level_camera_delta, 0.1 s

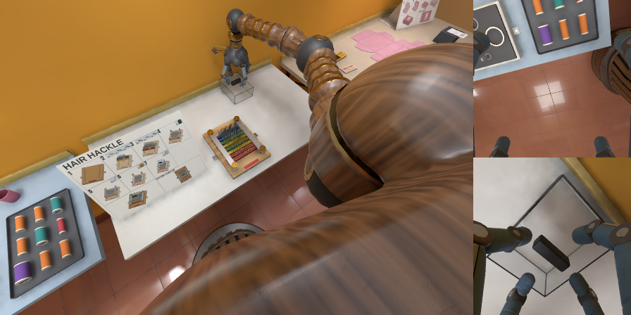R -1 669 876, 0 100 0, 83 0 56, 78, tips 0 -48 179, 48 0 179, 0 49 178, -49 0 179. L -725 430 -101, 0 100 0, 44 0 90, 195, tips 0 110 179, 110 0 179, 0 -110 179, -110 0 179. Base. Camera 766, 0 88 48, 100 0 0

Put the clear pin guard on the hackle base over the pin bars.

R499512500500500500501i500500500m500500500r500500500 L500500500 B500500500
